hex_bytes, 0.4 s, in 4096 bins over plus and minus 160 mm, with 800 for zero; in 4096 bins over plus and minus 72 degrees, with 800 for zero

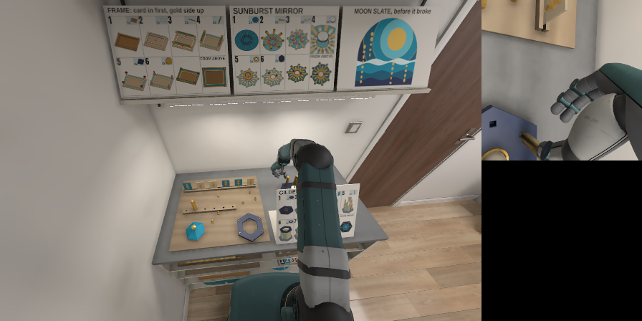R 252 743 666, 52 85 -6, -64 43 64, 36, tips 15 22 124, 24 72 126, 7 72 126. Base. Camera 1706, 0 68 74, 100 0 0

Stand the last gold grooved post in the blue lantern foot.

C2AA5A5127E26D454CA0B800800800800800800800800800800800800
